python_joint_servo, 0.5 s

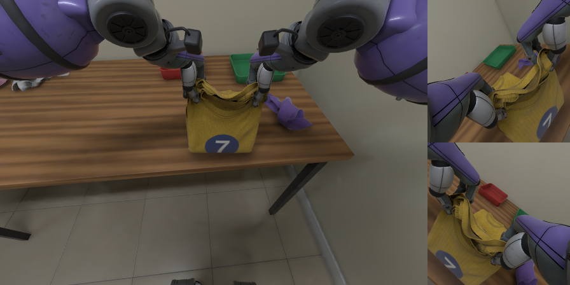R joints 115 47 -69 123 64 -85 60, 503 -97 197, -1 5 -100, 98 22 0, 2, tips 16 38 125, 22 54 127, 4 55 128, -12 47 122. L joints 129 41 -86 118 68 -74 62, 510 43 197, -2 -5 -100, -94 33 0, 1, tips 20 -43 122, 21 -60 127, 7 -57 126, -12 -50 122. Torso joints 344. Base. Head 0 52. Camera 180 0 437, 62 0 -78, 0 -100 0
right.servo_j([2.014, 0.829, -1.213, 2.142, 1.110, -1.479, 1.055])
right.gripper.move(0.002)
right.move_thumb(0.016, 0.038, 0.125)
right.move_index(0.022, 0.054, 0.127)
right.move_middle(0.004, 0.055, 0.128)
right.move_ring(-0.012, 0.047, 0.122)
left.servo_j([2.247, 0.714, -1.495, 2.054, 1.185, -1.289, 1.082])
left.gripper.move(0.001)
left.move_thumb(0.020, -0.043, 0.122)
left.move_index(0.021, -0.060, 0.127)
left.move_middle(0.007, -0.057, 0.126)
left.move_ring(-0.012, -0.050, 0.122)
torso.move(0.344)
base.move(0.000, 0.000, 0.000)
head.move(0.000, 0.902)

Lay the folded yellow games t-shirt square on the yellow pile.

right.servo_j([2.017, 0.833, -1.210, 2.157, 1.112, -1.485, 1.063])
right.gripper.move(0.000)
right.move_thumb(0.022, 0.084, 0.097)
right.move_index(0.019, 0.025, 0.111)
right.move_middle(0.005, 0.036, 0.117)
left.servo_j([2.252, 0.716, -1.493, 2.070, 1.179, -1.300, 1.103])
left.gripper.move(0.000)
left.move_thumb(0.022, -0.079, 0.100)
left.move_index(0.019, -0.030, 0.112)
left.move_middle(0.005, -0.041, 0.118)
base.move(0.086, 0.002, 0.000)
head.move(-0.002, 0.902)
